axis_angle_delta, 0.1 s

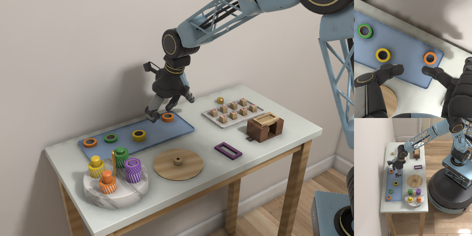R 650 -301 64, 27 -15 -95, -40 -92 4, 41, tips 0 -33 158, 30 124 157, 0 31 160, -30 124 158. Camera 368 702 676, 19 -83 -52, -98 -22 -1

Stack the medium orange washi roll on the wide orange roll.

position: 0.0 -4.4 -1.1; rotation: 0.02 0.07 -1.00 1.7; gripper: 4.1; thumb: 0.0 0.0 0.0; index: 0.0 0.0 0.0; middle: 0.0 0.0 0.0; ring: 0.0 0.0 0.0
